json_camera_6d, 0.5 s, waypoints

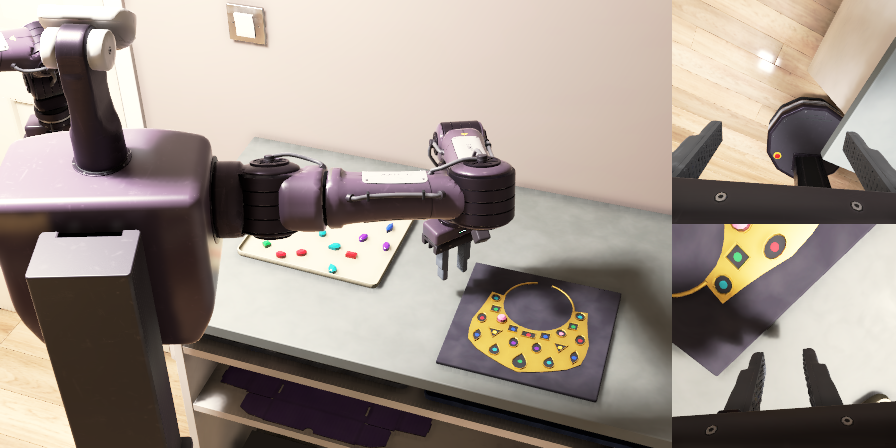R 217 82 1898, 3 78 63, -86 34 -38, 33. L -506 -97 1933, 3 78 63, 100 -2 -2, 110. Base. Camera 1320, -3 -78 -63
{"right": {"position": [0.217, 0.082, 1.898], "rotation": [0.503, 0.529, -0.683, -0.864, 0.337, -0.375], "gripper": 0.033}, "left": {"position": [-0.506, -0.097, 1.933], "rotation": [-0.001, -0.625, 0.780, 1.000, -0.025, -0.019], "gripper": 0.110}, "base": [0.000, 0.000, 0.000]}

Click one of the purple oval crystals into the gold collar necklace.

{"right": {"position": [0.125, 0.025, 1.979], "rotation": [0.898, 0.251, -0.361, -0.438, 0.577, -0.689], "gripper": 0.033}, "left": {"position": [-0.505, -0.097, 1.933], "rotation": [-0.001, -0.627, 0.779, 0.999, -0.026, -0.019], "gripper": 0.110}, "base": [0.000, 0.000, 0.000]}
